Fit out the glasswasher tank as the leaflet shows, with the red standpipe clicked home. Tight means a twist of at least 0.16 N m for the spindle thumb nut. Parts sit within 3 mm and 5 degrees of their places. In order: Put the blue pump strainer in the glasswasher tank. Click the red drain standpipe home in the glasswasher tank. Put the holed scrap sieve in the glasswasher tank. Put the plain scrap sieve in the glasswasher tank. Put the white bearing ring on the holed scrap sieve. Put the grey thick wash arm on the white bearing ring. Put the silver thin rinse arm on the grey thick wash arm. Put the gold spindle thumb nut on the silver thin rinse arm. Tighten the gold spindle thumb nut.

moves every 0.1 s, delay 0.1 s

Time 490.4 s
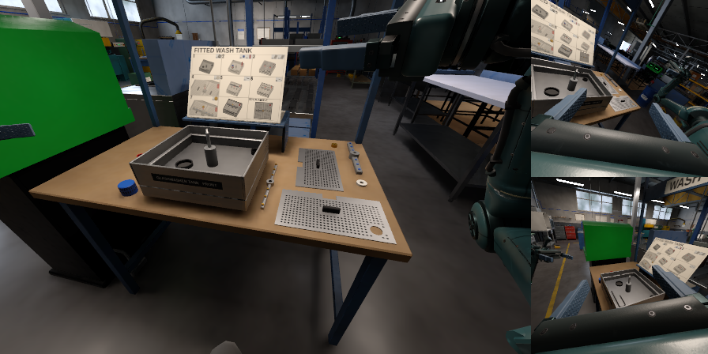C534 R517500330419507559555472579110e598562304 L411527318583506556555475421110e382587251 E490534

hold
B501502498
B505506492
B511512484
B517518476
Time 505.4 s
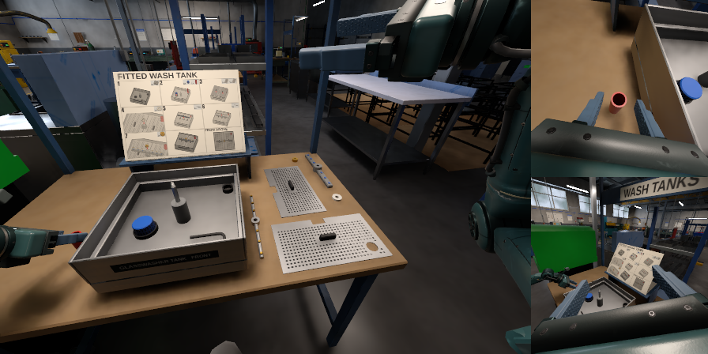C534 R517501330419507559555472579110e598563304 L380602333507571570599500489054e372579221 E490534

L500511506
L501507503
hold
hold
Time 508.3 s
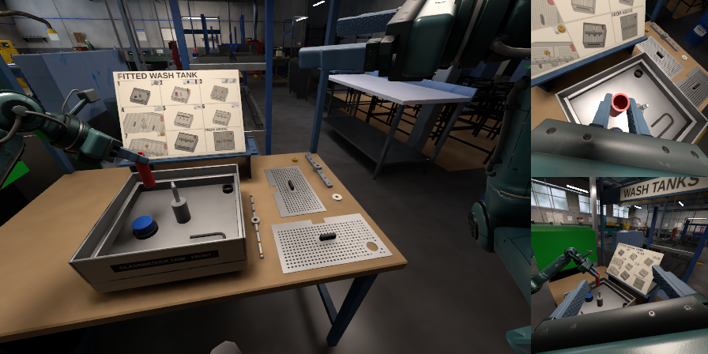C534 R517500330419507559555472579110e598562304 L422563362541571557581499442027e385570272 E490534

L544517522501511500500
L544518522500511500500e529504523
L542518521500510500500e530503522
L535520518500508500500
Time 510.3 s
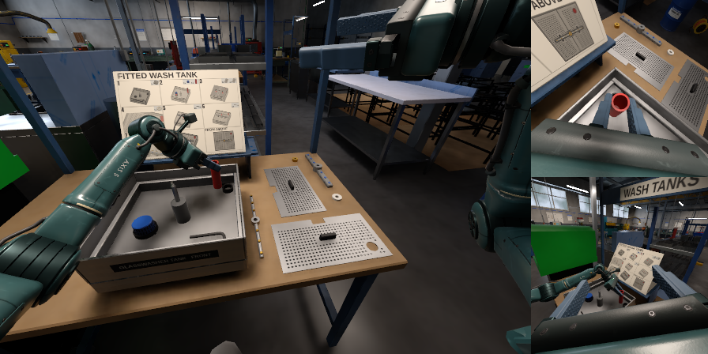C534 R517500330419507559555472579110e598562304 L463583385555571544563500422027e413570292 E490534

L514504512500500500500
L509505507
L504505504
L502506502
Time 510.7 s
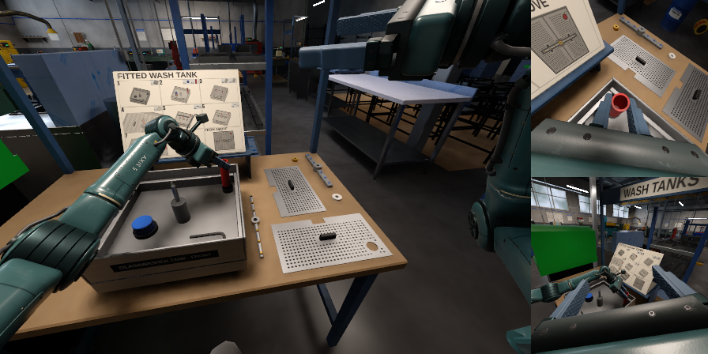C534 R517500330419507559555472579110e598562304 L469585390555571544563499422027e420567295 E490534

L500508500
L499509500
L499509500
L500508500
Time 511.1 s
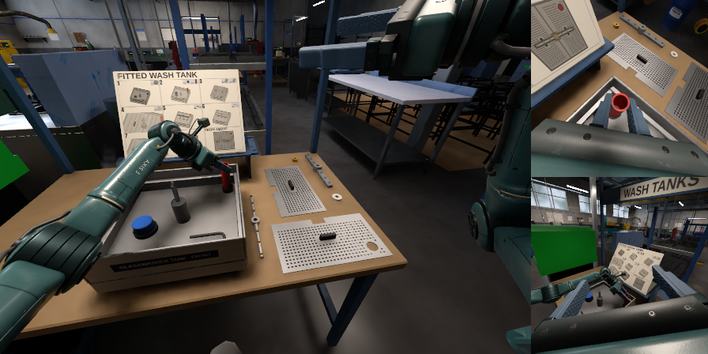C534 R517500330419507559555472579110e598562304 L469588390555571544563500422027e421568295 E490534

hold
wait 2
L500500500
L500502500
L500505500
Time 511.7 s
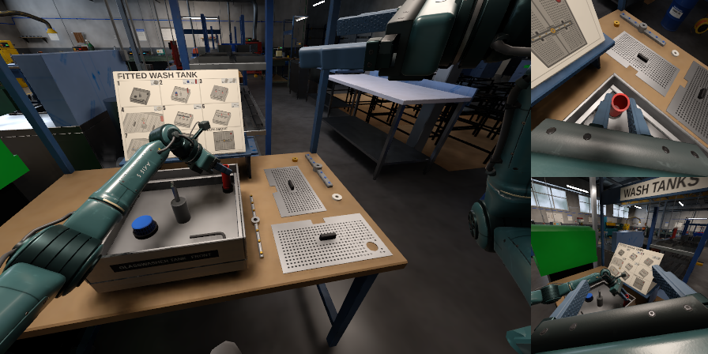C534 R517500330419507559555472579110e598562304 L469590390555571544563499422027e421569295 E490534

L500506500
L500508500
L500510500499500500500
L500513500
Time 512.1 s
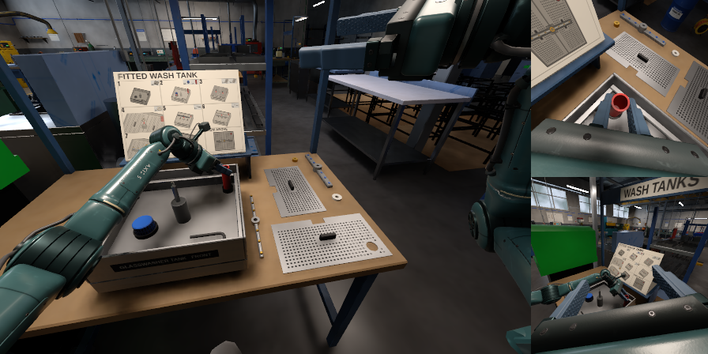C534 R517500330419507559555471579110e598562304 L469590390555570545563500422027e421569295 E490534

L500515500
L500518500
L500520500
L500522501
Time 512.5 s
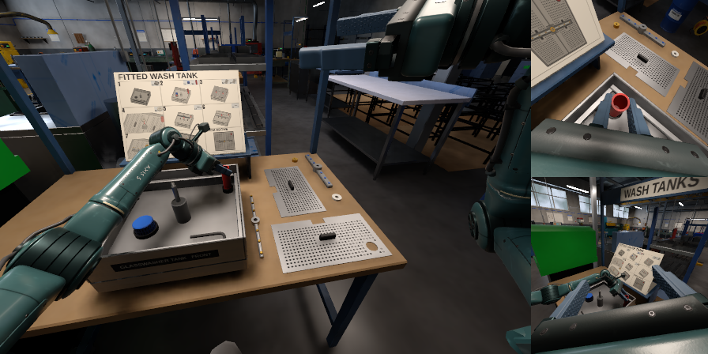C534 R517500330419507559555471579110e598563304 L469590391556570545563500422027e420570295 E490534

L500524501
L500527501
L500529500
L500532500
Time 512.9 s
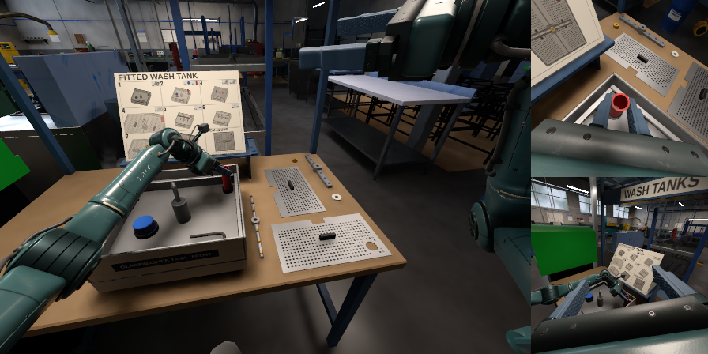C534 R517500330419507559555471579110e598563305 L469591391556569546563500422027e420570295 E490534

L500534500
L500503503499500500500
hold
L500503502
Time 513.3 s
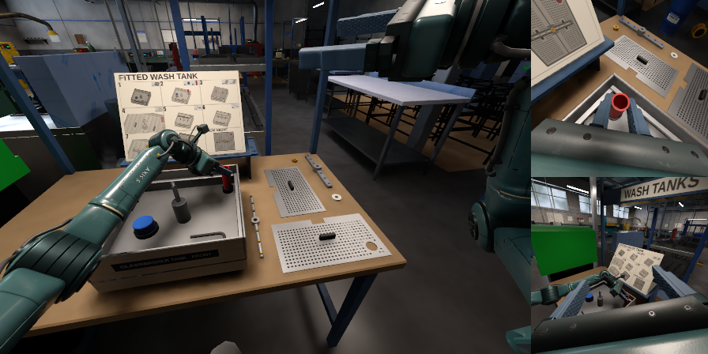C534 R517500330419507559555471579110e598563304 L469591391557568546563500422027e420571295 E490534

hold
R500501501
hold
hold
L499500502
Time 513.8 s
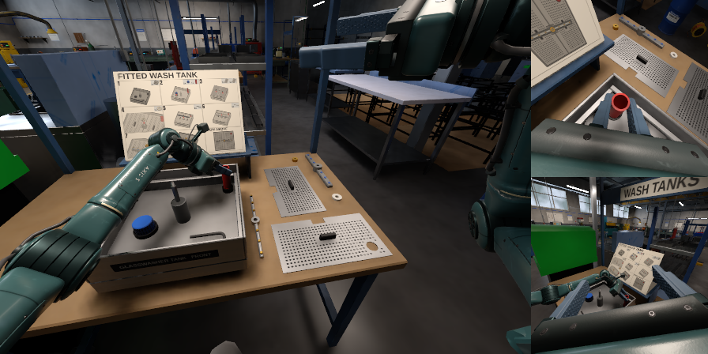C534 R517500330419507559555471579110e598562304 L469590390557568546563500422027e420570294 E490534

L499499502
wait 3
L500499502500499500513
hold
L500500501
hold
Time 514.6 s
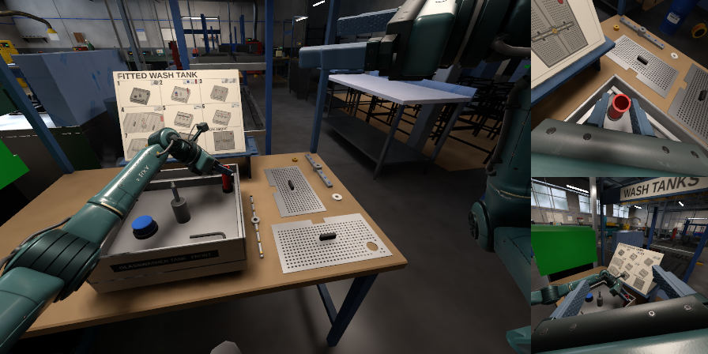C534 R517500330419507559555472579110e598562304 L469590391557568546563500422039e420570294 E490534

hold
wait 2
R503511505498503498466 L497490498
R507522510495506496500 L494479495
R511534514493509494500 L489469491500499500500
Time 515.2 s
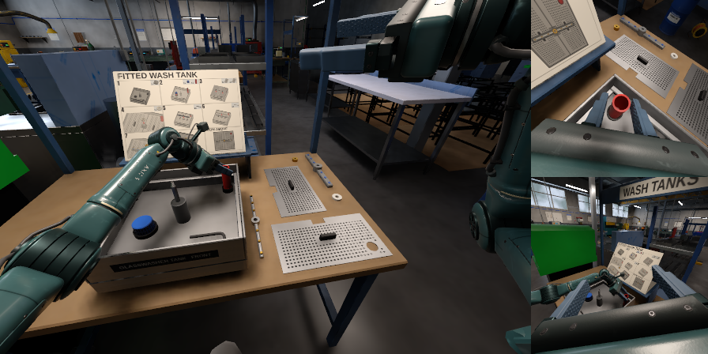C534 R518501330420507559555472579109e599563303 L469590390557568546563500423040e420570294 E490534

R514542517491511493500 L484464489500496500500
R516546519489512492500 L476465485500491500500
R517547520488512492500 L470470481501486500500
R516547519488512492500 L467477479501483499500e472509482
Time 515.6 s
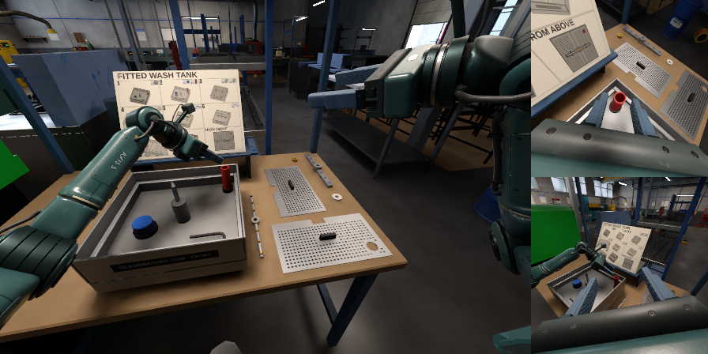C534 R523517337430522568564475573076e605567297 L463576386555568549567500425040e411567292 E490534

R516548519488512493500 L466485479501482499500
R516549518489513494500 L464496478500482500500
R516550517489513495500 L462506476500483500500
R515550516488513496500 L460512473501484499500
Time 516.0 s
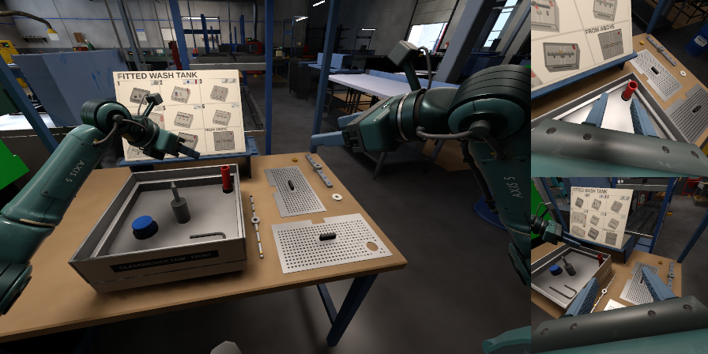C534 R531541346449543574575481563076e609571290 L446567376538567564585500448040e399571283 E490534

R515551516488514497500e499514492 L458513472501484499500
R514552514489515498500 L457509472500484500500
R513552512490515500500 L457503471500483500500
R512552506491515501500 L456500470500483500500
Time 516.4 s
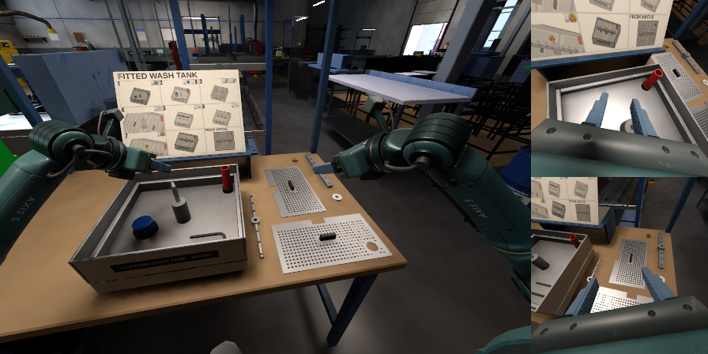C534 R537560352465557574585487551076e610577286 L430572366524566571595500468040e386576268 E490534

R512552499492515501500 L456500471501483500500
R512550491494513502500 L460500474501485500500
R513548483495512503500 L466500477500487500500e488498475
R513544475496511502500 L475499483500490500500
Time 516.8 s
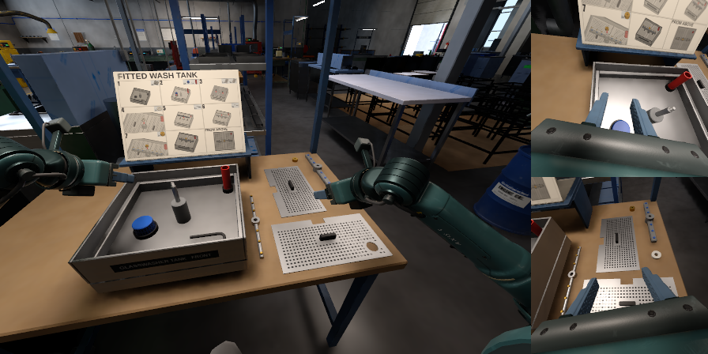C534 R542583354480566572595494532076e610584278 L411572353505565576600500493040e376576253 E490534

R512541471496509502500 L484500489500493501500
R509538476497505501500 L492500495
R506535485498503501500
R502527496
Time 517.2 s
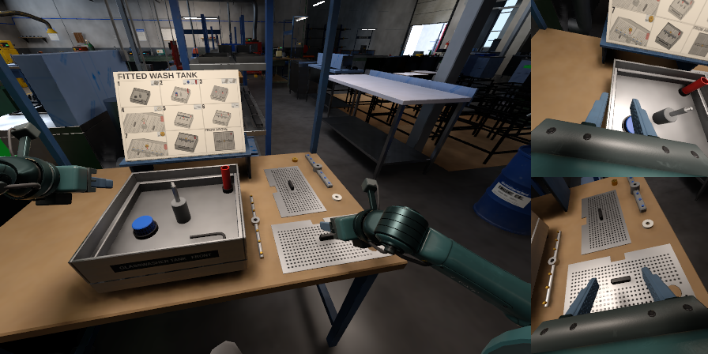C534 R547602343488570570598499517076e615586265 L401572346495565576600500507040e374575248 E490534

R500518504
R500509504 L500500500
hold
R500500500
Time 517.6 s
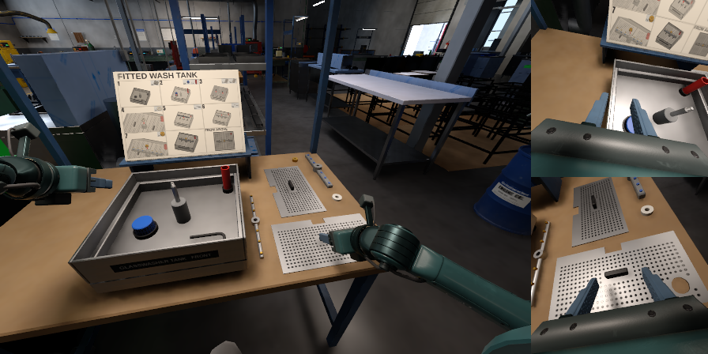C534 R548613342489571570599500516076e615589261 L401572346495565576600501507040e374575248 E490534

hold
hold
R496506506
R492512512
R493514512
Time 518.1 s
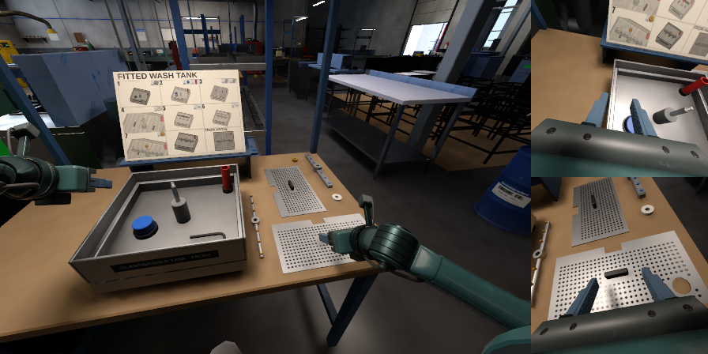C534 R548614343489571570599500516076e614590262 L400572346495565576600501506040e374575248 E490534

R495514510
R497513508
R498512506
R499507504
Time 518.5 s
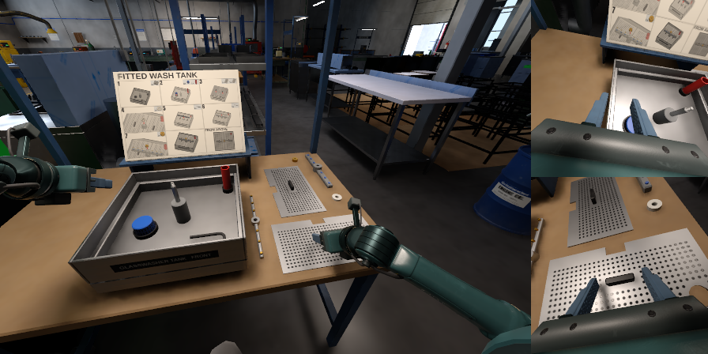C534 R545620348489571570599500516076e610594263 L400572346495565576600501506040e374575248 E490534

R500502501
hold
R501501500499500499462
hold
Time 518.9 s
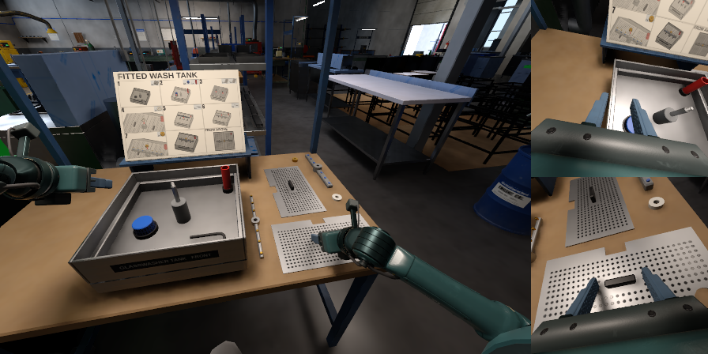C534 R545622349489571570599500516076e609595263 L401572346495565576600501506040e374575248 E490534

hold
hold
R501501500
hold
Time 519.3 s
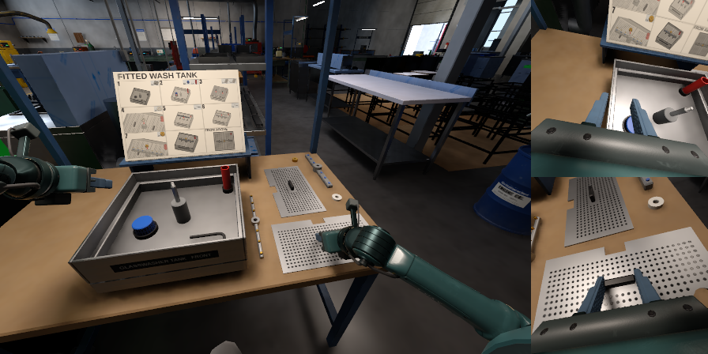C534 R545622349489571570599500516050e609595264 L400572346495565576600501506040e374575248 E490534

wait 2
R499488500500499500500
R497475499500498500500
R492459499501493500500
R487452497501487501500
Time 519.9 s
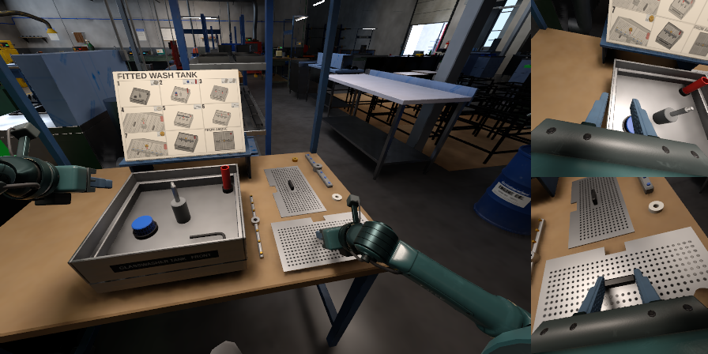C534 R545619349488571569599500517050e609593265 L400572346495565576600501506040e374575247 E490534

R484450496500483501500
R483451495500482501500
R482452495500481502500
R483453495500481502500
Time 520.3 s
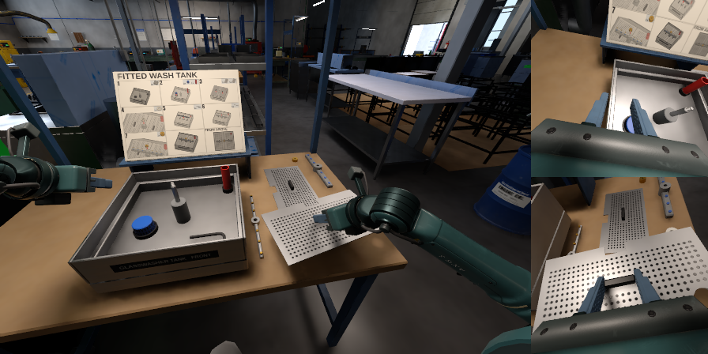C534 R538596347471571564592501540050e612585273 L400572346495565576600501506040e374575247 E490534

R483453495500482501500
R484454494500483501500
R485458494500484501500
R487464495500485501500
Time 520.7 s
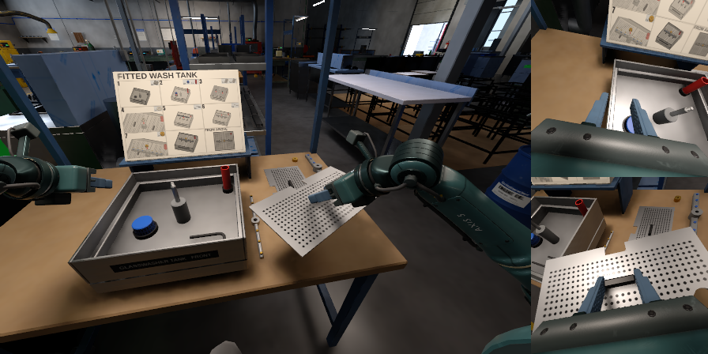C534 R531576344453571552576503565050e611578283 L401572346495565576600501506040e374575247 E490534

R490472496500489501500
R493481498500493501500
R497491499
R499497500
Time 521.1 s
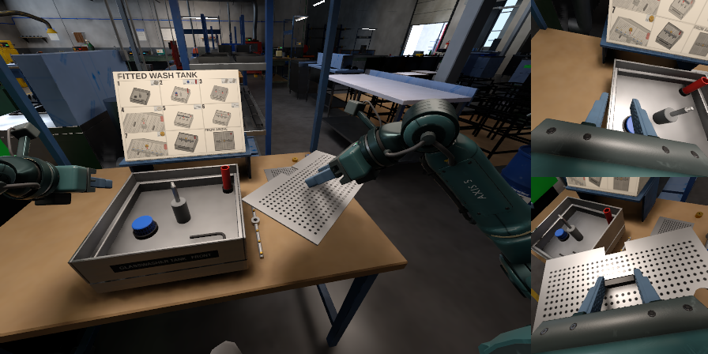C534 R526564342444571543563503577050e607574291 L401572346495565576600501506040e374575248 E490534

hold
hold
B501500500
B508503500
B521508500
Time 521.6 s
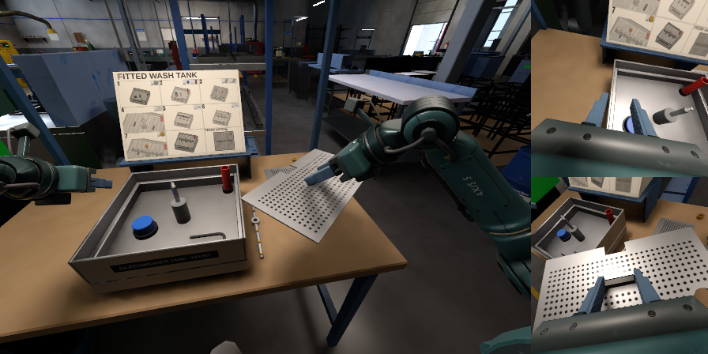C534 R526563342444571543563503577050e607574291 L400572346495565576600501506040e374575247 E490534

B536514499
B546518499
B551520499
B550519499
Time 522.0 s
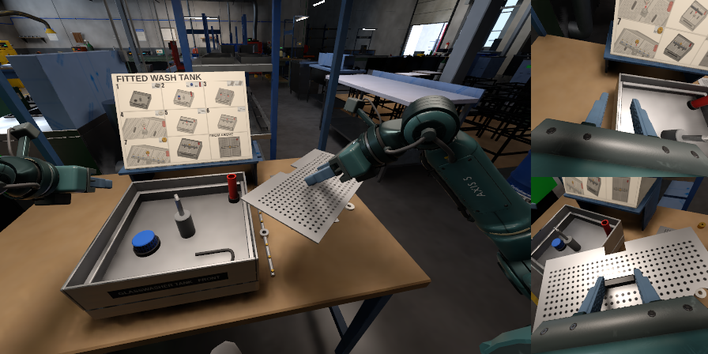C534 R526563342444571543563503577050e608574288 L400572346495565576600501507040e375575245 E490534

B543516499
B531512499
B516506500
hold
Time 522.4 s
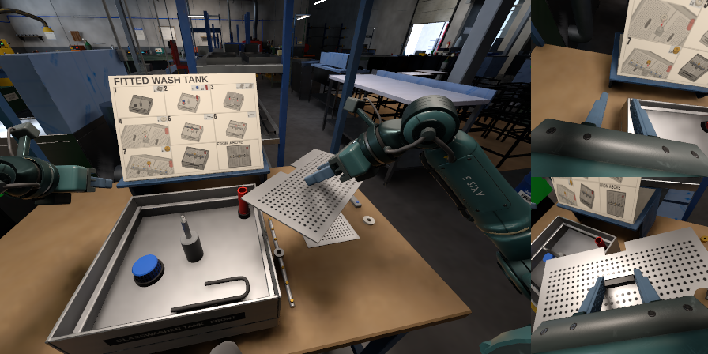C534 R526564342444571543563504577050e608573290 L401572346495565576600501506040e374575246 E490534

hold
R501498498
hold
hold
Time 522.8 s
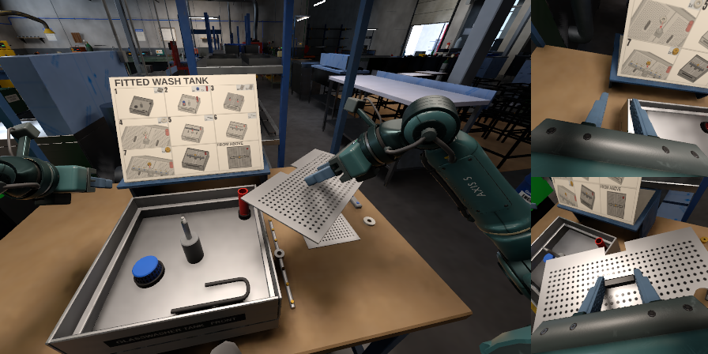C534 R526563342444571543563503577050e607574291 L401572346495565576600501506040e374575248 E490534

hold
R489499496500496500500
R477499493500491501500
R465498490499486501500
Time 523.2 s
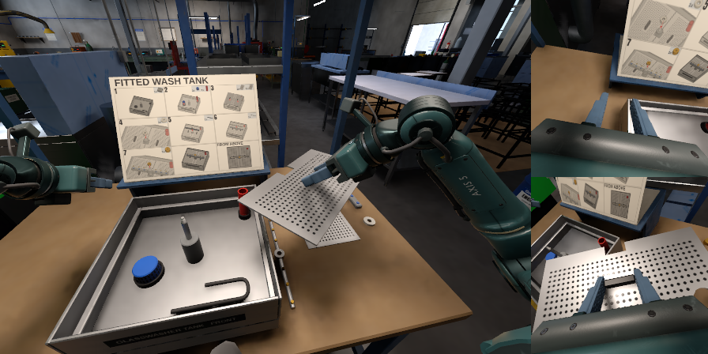C534 R522563341442571540560503580050e606574292 L400572346495565576600501506040e374575247 E490534

R457497488499483501500
R454497486499482501500
R454497485499481501500
R454497486499481501500
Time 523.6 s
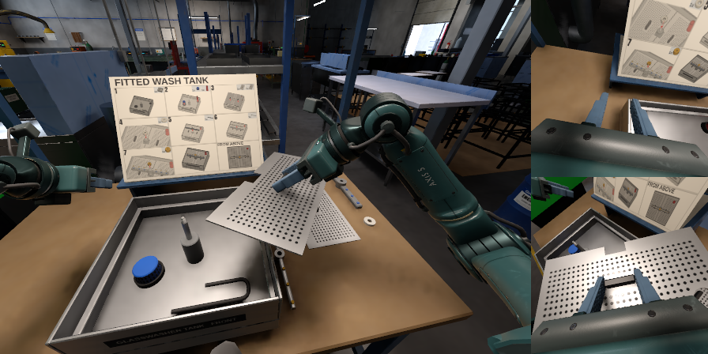C534 R504563336433571523537506593050e594575301 L401572346495565576600501507040e374575248 E490534

R455497486499481501500
R459499487499481501500
R464502487499482501500
R471505488499482501500e471503507
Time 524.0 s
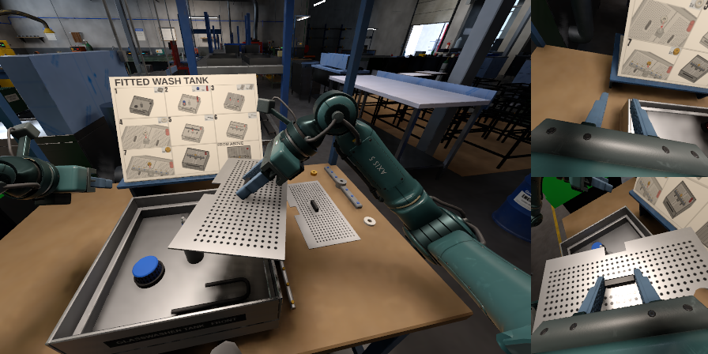C534 R485562330429571501508507599050e578574310 L401572346495565576600501507040e374575248 E490534

R478510489499482500500e475506504
R486523492499487500500
R493533496499494500500
R499529498
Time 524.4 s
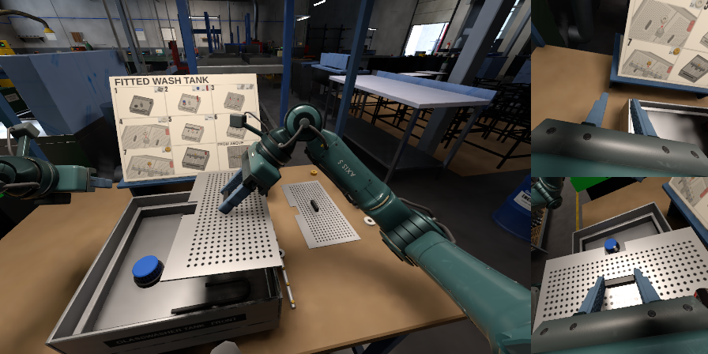C534 R477568326431571485486508599050e569577311 L401572346495565576600501506040e374575248 E490534

R501521499500499500500
R501510500
hold
hold
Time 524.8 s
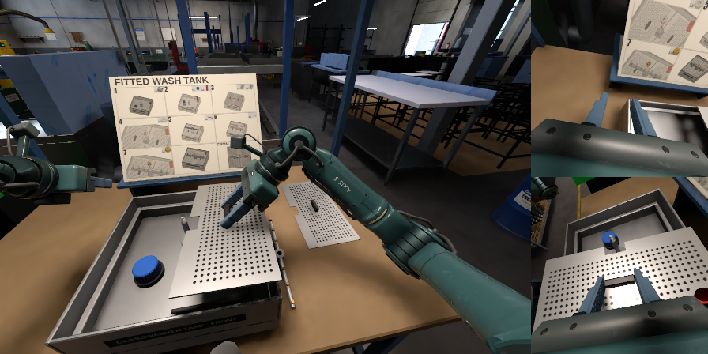C534 R476578326431570483484509598050e570582308 L400572346495565576600501506040e374575248 E490534

hold
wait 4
R497498499500499500500
R494498499501498500500
R495501499
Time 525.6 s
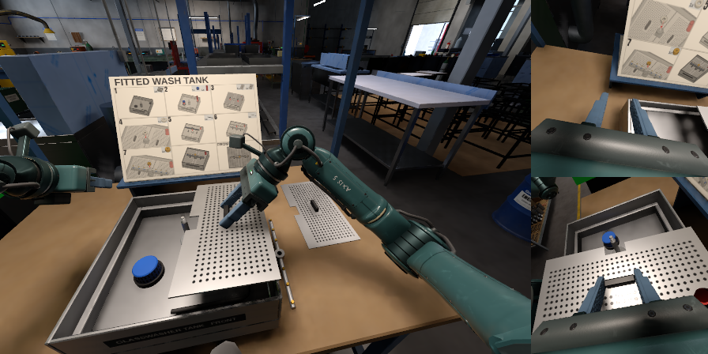C534 R475578326431571482483508598050e570582308 L400572346495565576600501506040e374575248 E490534

R498505500
R500508500
R500509500
R499510500
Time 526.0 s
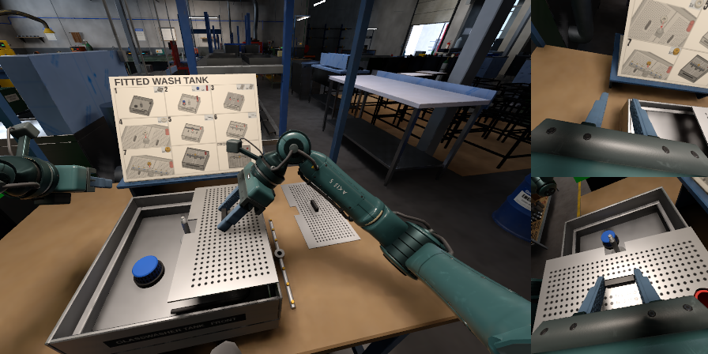C534 R474581326432571482482508598050e569583308 L401572346495565576600501506040e374575248 E490534

R500511500
R501513500
R501513500
R501513500
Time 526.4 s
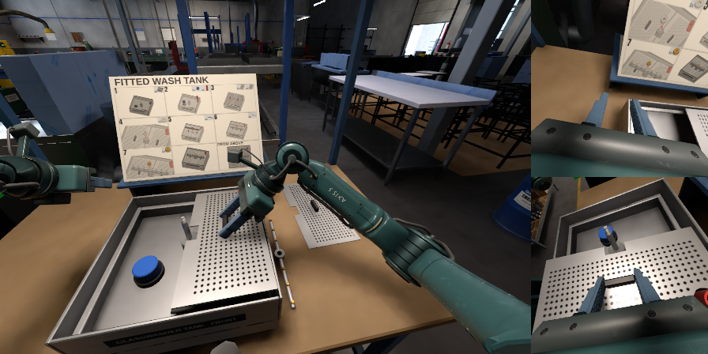C534 R474586326431571482482508598050e570585306 L401572346495565576600501506040e374575248 E490534

R501513500501500500500
R501510500502500500500
R501507499503500501500
R501506499503500501500
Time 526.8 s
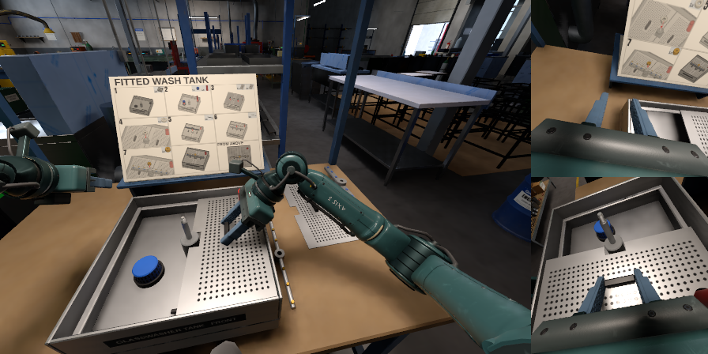C534 R474592326431571484482506598050e571588304 L401572346495565576600501506040e374575248 E490534

R501505499503500501500
R501504499504500501500
R501504499503500500500
R500502500
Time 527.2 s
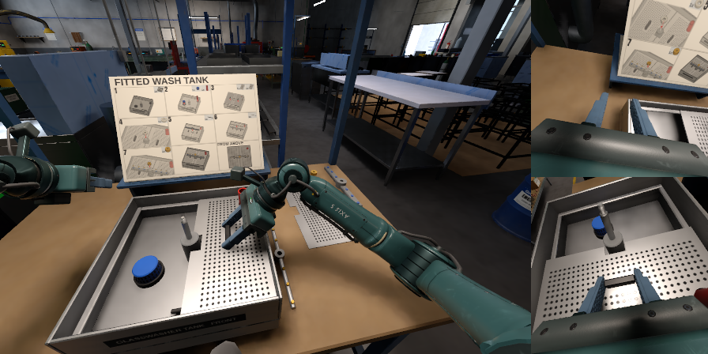C534 R475594325430571488483500598050e573590302 L401572346495565576600501506040e374575248 E490534

hold
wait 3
R500500500500500500516
hold
hold
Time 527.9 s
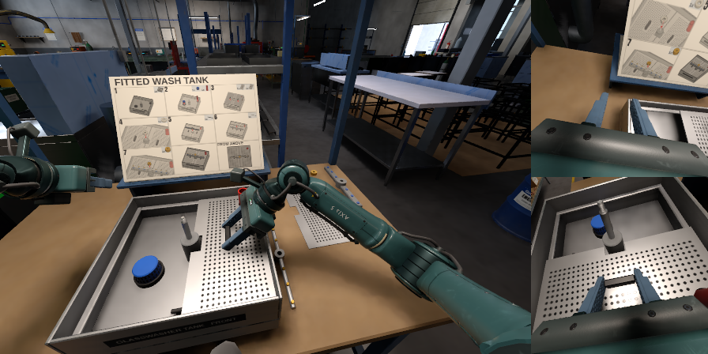C534 R474595326430571489483499598053e574590302 L401572346495565576600501506040e374575248 E490534

hold
hold
hold
R504490500 L497494495501498500500
R509478502500501500472 L494488489501496500500
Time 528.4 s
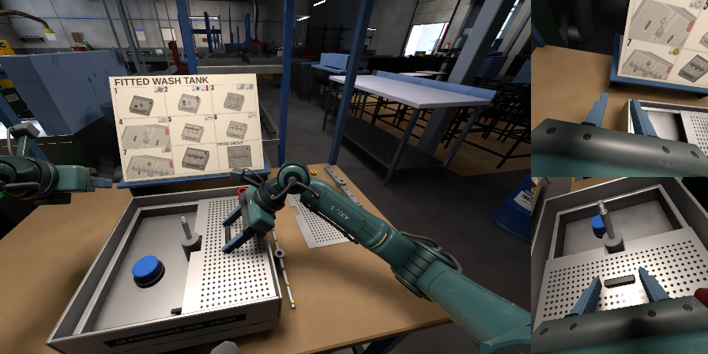C534 R474595326430571488483499598066e574590302 L401572346495565576600501506040e374575248 E490534

R516469505500504499500 L491488484501494500500
R521466508500508497500e509484507 L490490482502494500500
R522471509500511496500e510486505 L493493484501496500500
R520479509500512497500 L498495487500497500500
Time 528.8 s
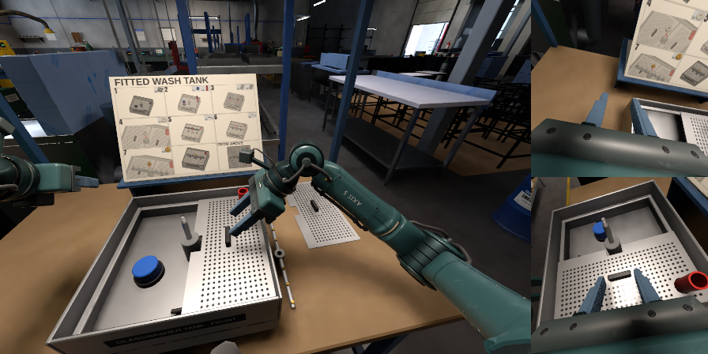C534 R481583328431572493489499599045e577584305 L397567340489563577599500514040e371572243 E490534

R516488508500510497500 L500497494
R511492506500507498500 L500499499
R505496503
hold
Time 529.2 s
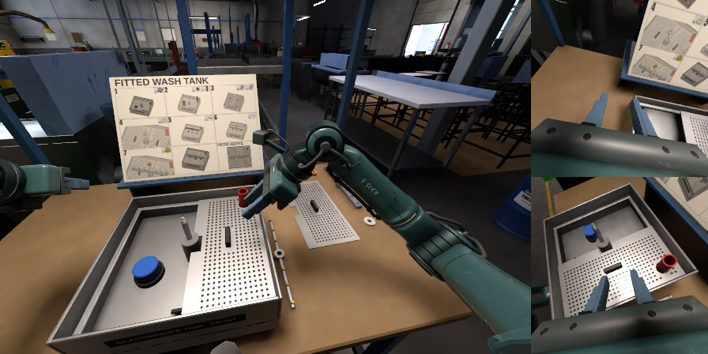C534 R488576331434575503504499600038e581580306 L396566337487563576599500517040e370571241 E490534

hold
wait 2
B502502500
B508509502
B517517504
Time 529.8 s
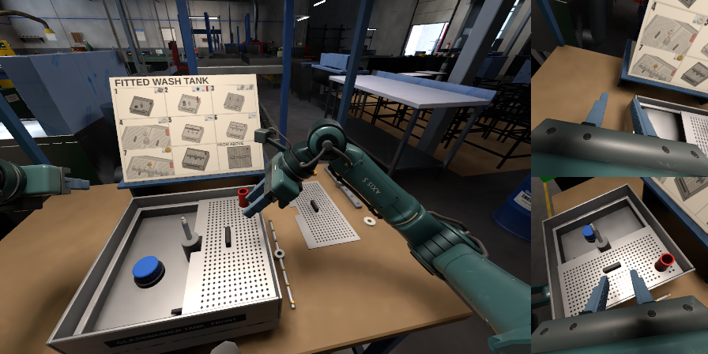C534 R488576331434575503504499600038e580580306 L396566337487563576599500517040e370571241 E490534

B523524505
B525525505
B521522504
L501499499 B513514502
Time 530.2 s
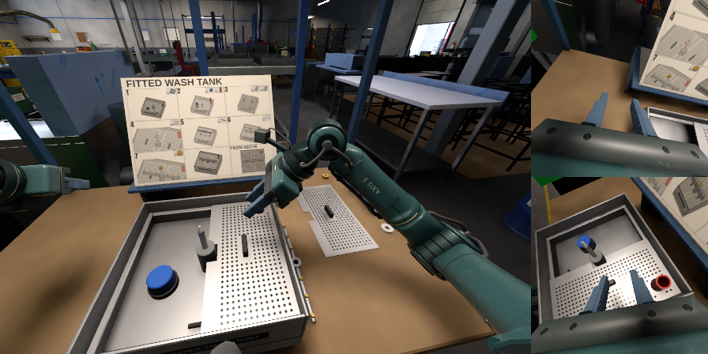C534 R488576331434575503504499600038e581580306 L396566337487563576599500517040e370571241 E490534

hold
hold
hold
hold
